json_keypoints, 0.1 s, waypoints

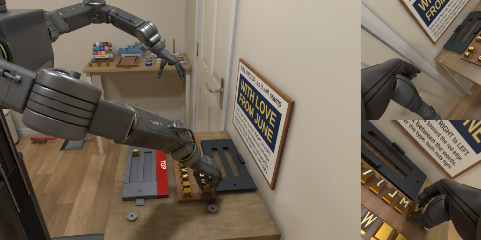R 595 -217 48, 0 0 -100, 100 0 0, 15, tips 12 25 104, 20 52 106, 6 53 105, -8 34 51, -17 33 46. L 529 263 212, 0 0 -100, -97 26 0, 81, tips 13 10 103, 18 -89 104, 3 -90 105, -11 -90 102, -24 -88 86. Base. Camera 462 -766 555, 9 88 -47, 99 -11 0
{"right": {"points": [594.7, -217.4, 167.9, 577.5, -217.1, 47.9, 612.2, -217.1, 48.0], "thumb": [12.4, 25.2, 104.2], "index": [19.8, 51.9, 105.6], "middle": [5.9, 53.2, 104.7], "ring": [-7.8, 33.6, 50.8], "little": [-17.0, 32.8, 45.9]}, "left": {"points": [529.4, 263.8, 332.4, 480.5, 276.5, 212.5, 577.7, 250.3, 212.3], "thumb": [12.6, 10.3, 103.3], "index": [17.7, -89.0, 104.3], "middle": [3.3, -89.5, 105.2], "ring": [-10.5, -90.1, 102.1], "little": [-23.7, -87.9, 85.7]}, "base": [0.0, 0.0, 0.000]}

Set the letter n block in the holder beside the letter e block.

{"right": {"points": [575.6, -199.0, 187.2, 565.8, -198.7, 67.2, 585.9, -198.6, 67.3], "thumb": [15.3, 45.2, 96.6], "index": [18.0, 39.9, 101.5], "middle": [5.1, 43.5, 100.8], "ring": [-7.9, 33.6, 49.2], "little": [-17.0, 32.7, 44.5]}, "left": {"points": [529.2, 264.3, 332.6, 480.4, 277.2, 212.6, 577.5, 251.0, 212.5]}, "base": [-0.4, 0.4, 0.000]}
